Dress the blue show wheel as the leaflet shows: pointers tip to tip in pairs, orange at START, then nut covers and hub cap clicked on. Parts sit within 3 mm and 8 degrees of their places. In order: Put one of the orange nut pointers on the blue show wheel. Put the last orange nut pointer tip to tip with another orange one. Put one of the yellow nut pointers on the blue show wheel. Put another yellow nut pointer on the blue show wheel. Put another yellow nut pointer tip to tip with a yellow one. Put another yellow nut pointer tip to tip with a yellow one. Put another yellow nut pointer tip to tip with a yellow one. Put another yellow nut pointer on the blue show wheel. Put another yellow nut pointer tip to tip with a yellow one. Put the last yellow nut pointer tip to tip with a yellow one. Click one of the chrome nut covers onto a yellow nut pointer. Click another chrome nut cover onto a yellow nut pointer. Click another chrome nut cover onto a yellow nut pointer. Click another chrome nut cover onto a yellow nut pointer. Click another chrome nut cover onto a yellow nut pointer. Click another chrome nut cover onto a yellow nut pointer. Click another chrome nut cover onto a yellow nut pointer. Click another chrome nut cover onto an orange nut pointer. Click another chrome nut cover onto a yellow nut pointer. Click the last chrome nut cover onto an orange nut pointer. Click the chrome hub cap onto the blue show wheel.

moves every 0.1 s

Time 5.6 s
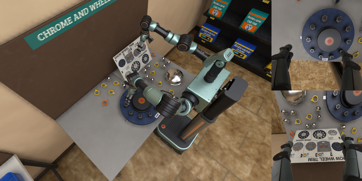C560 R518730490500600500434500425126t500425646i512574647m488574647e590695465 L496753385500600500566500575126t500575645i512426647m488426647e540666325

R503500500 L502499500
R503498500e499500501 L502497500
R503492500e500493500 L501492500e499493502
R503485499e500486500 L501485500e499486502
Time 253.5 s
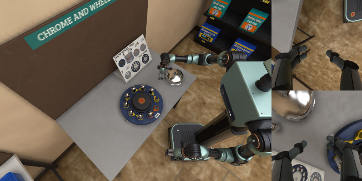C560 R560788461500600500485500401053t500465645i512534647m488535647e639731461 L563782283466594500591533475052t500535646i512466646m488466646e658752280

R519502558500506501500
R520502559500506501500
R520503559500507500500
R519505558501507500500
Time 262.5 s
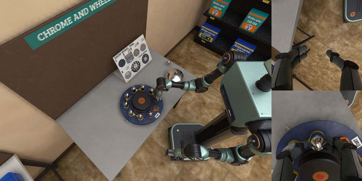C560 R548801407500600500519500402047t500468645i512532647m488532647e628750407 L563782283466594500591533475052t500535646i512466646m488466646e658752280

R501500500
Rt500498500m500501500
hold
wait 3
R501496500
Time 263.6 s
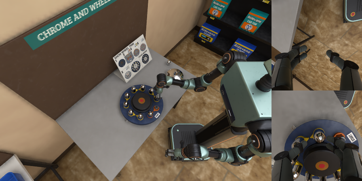C560 R547788410499600500516501401052t500465645i512534647m488534647e626750409 L563782283466594500591533475052t500535646i512466646m488466646e658752280

R491467539500510499500
R487484555500511499500
R487496562499511500500
R489498564499512500500
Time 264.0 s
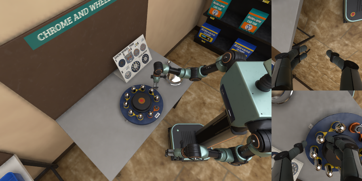C560 R542782433500600500500500400053t500465645i512534647m488534647e620744429 L563782283466594500591533475052t500535646i512466646m488466646e658752280

R493498563500512500500
R496498564501511501500
R502499563500511501500
R507499563500511500500
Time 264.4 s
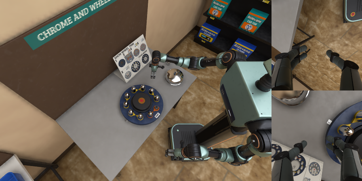C560 R541782461500600500483500402053t500465645i512534647m488534647e619734448 L563782283466594500591533475052t500535646i512466646m488466646e658752280

R514499561500511500500
R522498561501512501500
R530499556501512501500
R536499553500511500500
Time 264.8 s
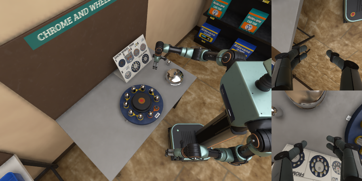C560 R551782487500600500466500406053t500465645i512534647m488534647e626724463 L563782284466594500591533475052t500535646i512466646m488466646e658752280

R541498549500511500500
R545498545501511500500
R549499542501511500500
R549499538500511500500
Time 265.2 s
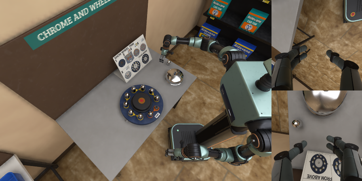C560 R570782506500600501451501413053t500465645i512534647m488534647e641709477 L563782284466594500591533475052t500535646i512466646m488466646e658752280

R543500530499509500500
R538502525500508500500
R534505522500508500500
R528515518500508500500
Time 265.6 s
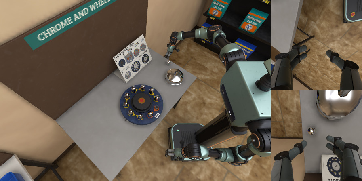C560 R586785518500600501440501420053t500465645i512534647m488534647e648690484 L563782283466594500591533475052t500535646i512466646m488466646e658752280

R521528514500508500500
R514531507500506500500
R506525501500503500500
R502514499
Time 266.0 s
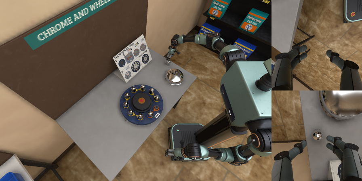C560 R590797521500600499434500425053t500465645i512534647m488534647e650703480 L563782284465594500591533475052t500535646i512466646m488466646e658752280

R500504498
hold
hold
hold
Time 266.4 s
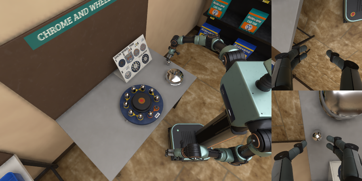C560 R590797520500600500434500425053t500465645i512534647m488534647e649705479 L563782283466594500591533475052t500535646i512466646m488466646e658752280

hold
hold
hold
R501497498
R501497497
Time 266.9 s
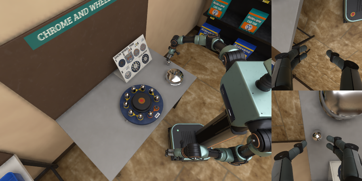C560 R590797520500600500434500425053t500465645i512534647m488534647e649704480 L563782284466594500591533475052t500535646i512466646m488466646e658752280

R501498498
hold
hold
R500509500500501500500
R499520501
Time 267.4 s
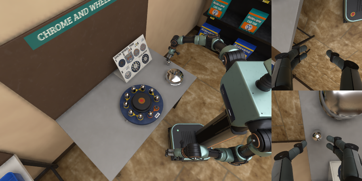C560 R590798521500600500434500425053t500465645i512534647m488534647e649706479 L563782284466594500591533475052t500535646i512466646m488466646e658752280

R498527501
R499527501
R500525499
R501520499
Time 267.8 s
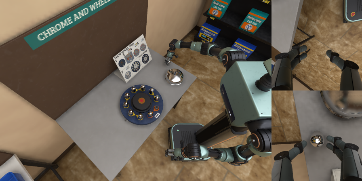C560 R589810521500600499434500425053t500465645i512534647m488534647e642717472 L563782284466594500591533475052t500535646i512466646m488466646e658752280

R501513499
R501507499
R501502499
hold
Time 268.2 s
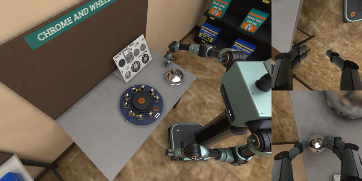C560 R589814521500600500434500425053t500465645i512534647m488534647e639720470 L563782284466594500591533475052t500535646i512466646m488466646e658752280

R501499499
Rt500504500i500496500m500496500
Rt500511500i500489500m500489500
Rt500506499i500495499m500495499
Rt500502500i500498500m500498500
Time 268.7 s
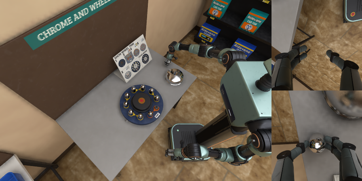C560 R589815521500600500434500425040t500471645i512528647m488528647e639720470 L563782284466594500591533475052t500535646i512466646m488466646e658752280

Rt500504499i500497499m500496499
Rt500515497i500488498m500488498
Rt500524492i500481495m500481495
Rt500526490i500479494m500479494
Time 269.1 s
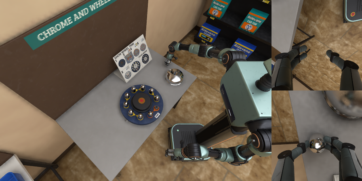C560 R589815521500600500434500425036t500473645i512526646m488526646e639720470 L563782284466594500591533475052t500535646i512466646m488466646e658752280

R501496499m500479493
R501489500t500524491m500480494
R501479500t500523491i500481494m500481494
R501466499t500522492
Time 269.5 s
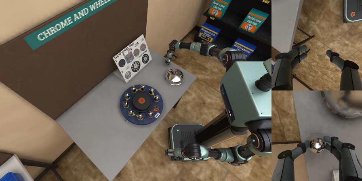C560 R589809521500600500434500425035t500474645i512526646m488526646e642718472 L563782284466594500591533475052t500535646i512466646m488466646e658752280

R501457499i500482495m500482495
R502458499t500521493
R501463499
R500473498i500483495
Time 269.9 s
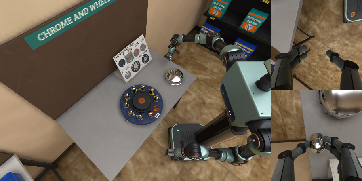C560 R589793521500600501434501425036t500473645i512526646m488526646e649702481 L563782284466594500591533475052t500535646i512466646m488466646e658752280

R500480498m500483495
R501489499
hold
hold
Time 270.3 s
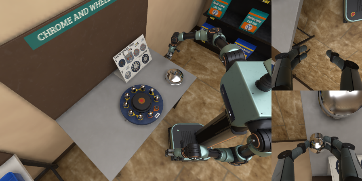C560 R589789521500600500434500425036t500473645i512526646m488526646e649694483 L563782284466594500591533475052t500535646i512466646m488466646e658752280

hold
hold
B502507495
B505519487
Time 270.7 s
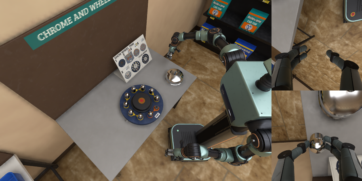C560 R591790521500600499433500426036t500473645i512526646m488526646e650695482 L562781284465594500591533474052t500535646i512466646m488466646e658752279

B508533479
B511544472
B514555466
B516559463
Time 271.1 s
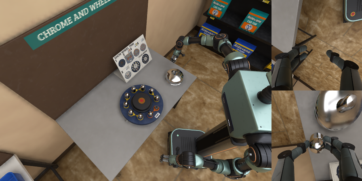C560 R601789506500600500427500432036t500473645i512526646m488526646e656694466 L551782272466594503588533466052t500535646i512466646m488466646e648752261

B517561461
B516557463
B514553466
B511543471
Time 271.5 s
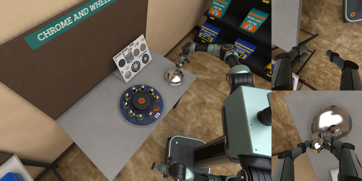C560 R611789488500600500420500440036t500473645i512526646m488526646e662695441 L536782261466594507584533457052t500535646i512466646m488466646e631752241

B509533478
B505520487
hold
hold
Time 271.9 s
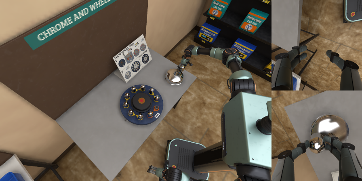C560 R613788482500600500418501443036t500473645i512526646m488526646e663695431 L532782257467594508582533454052t500535646i512466646m488466646e624752232

hold
hold
hold
hold
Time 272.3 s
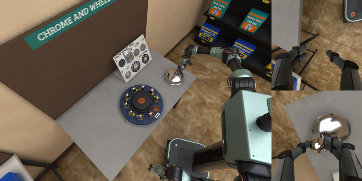C560 R614789483500600500418500443036t500473645i512526646m488526646e664695432 L533782259466594508582533454052t500535646i512466646m488466646e624752233

R497486496500499500500 L500500497
R493479496500498500500
R483483493500497500500
R474493489500496500500
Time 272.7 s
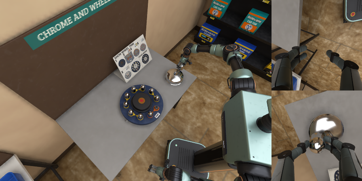C560 R608783481500600500420500440036t500473645i512526646m488526646e662689433 L533782258466594508582533454052t500535646i512466646m488466646e624752233

R469497487500496500500
R464497484500496500500
R455498480500495500500
R447498475500494500500
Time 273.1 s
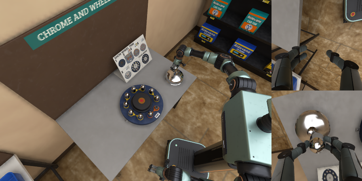C560 R591783474500600499424500435036t500473645i512526646m488526646e656706429 L533782258466594508582533454052t500535646i512466646m488466646e624752233

R442499470501494500500
R444499467501494500500
R449498464500493500500
R452498459500493501500
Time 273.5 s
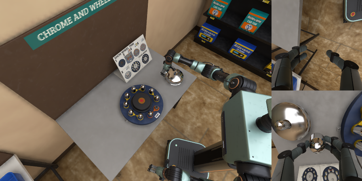C560 R567783459501600499431500427036t500473645i512526646m488526646e637722420 L532782258466594508582533454052t500535646i512466646m488466646e624752233

R457498454501494501500
R463499449501494500500
R470499444500493500500
R476499441500493500500
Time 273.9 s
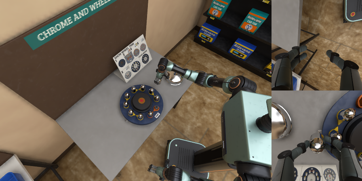C560 R552783437500600500439500421036t500473645i512526646m488526646e625732408 L532782258466594508582533454052t500535646i512466646m488466646e625752233

R482498439500494500500
R488499438500494500500
R493499435499493500500
R496499434499493500500
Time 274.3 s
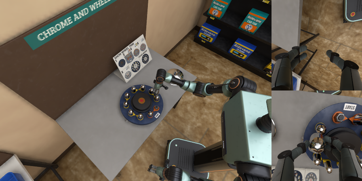C560 R546783410500600500447500415036t500473645i512526646m488526646e621741392 L532782258466594508582533454052t500535646i512466646m488466646e625752233

R498499436500494500500
R500502439500494500500t500520493
R502509452500495500500
R502516465500496500500
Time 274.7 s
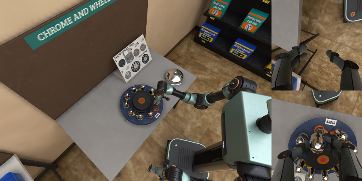C560 R546786387500600501454501411036t500473645i512526646m488526646e620748371 L532782258466594508582533454052t500535646i512466646m488466646e625752233

R501519483499497500500
R501516495
R501509501
hold
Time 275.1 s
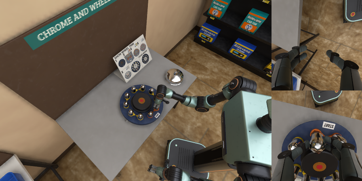C560 R546791384500600500455500411036t500473645i512526646m488526646e622749366 L532782258466594508582533454052t500535646i512466646m488466646e624752233

hold
hold
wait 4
R501499500
R502499501
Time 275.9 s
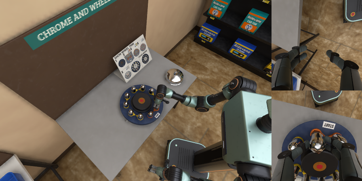C560 R546791384500600500455500411036t500473645i512526646m488526646e622749366 L532782258466594508582533454052t500535646i512466646m488466646e625752233

hold
hold
hold
R501508500
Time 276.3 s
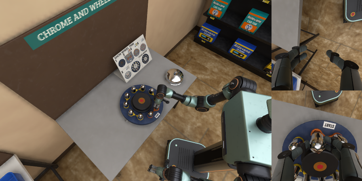C560 R546791385500600500455500411036t500473645i512526646m488526646e622749367 L532782258466594508582533454052t500535646i512466646m488466646e625752233

R502516501
R503517501
R502514500
R501514500
